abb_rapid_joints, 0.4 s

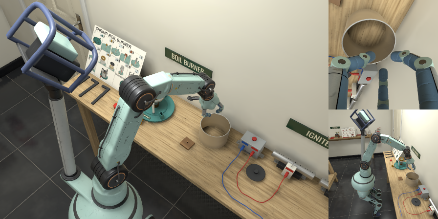R joints 14 13 98 2 41 -11, 530 -138 199, 33 -9 -94, 94 -7 34, 33, tips 0 -25 147, 21 12 146, -21 12 147. Torso joints 254. Base. Camera -353 -553 1330, 50 41 -76, 63 -77 0
MoveAbsJ [14.5,12.8,98.0,2.4,40.7,-10.6], vmax, fine, tool0;
g_MoveTo 32.5;
Set_thumb [0.0,-24.6,146.6];
Set_index [20.7,11.9,146.3];
Set_middle [-21.1,12.1,146.8];
Set_torso [254.0];
Set_base [0.0,0.0,0.0];

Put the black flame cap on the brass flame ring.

MoveAbsJ [24.0,12.0,104.8,3.5,25.2,-17.9], vmax, fine, tool0;
g_MoveTo 32.9;
Set_thumb [0.0,-24.2,146.1];
Set_index [21.0,12.1,146.4];
Set_middle [-21.6,11.9,146.2];
Set_base [0.0,0.3,0.0];
